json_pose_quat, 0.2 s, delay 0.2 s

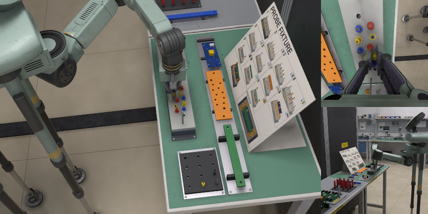R 561 -211 871, 0 0 -100, -90 44 0, 9. Camera 201 -952 1918, 23 55 -81, 89 -45 -6
{"arm": {"position": [0.561, -0.211, 0.871], "rotation": [0.000, 0.527, -0.850, 0.002], "gripper": 0.009}}

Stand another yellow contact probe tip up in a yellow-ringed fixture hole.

{"arm": {"position": [0.561, -0.211, 0.862], "rotation": [0.001, 0.527, -0.850, 0.002], "gripper": 0.000}}
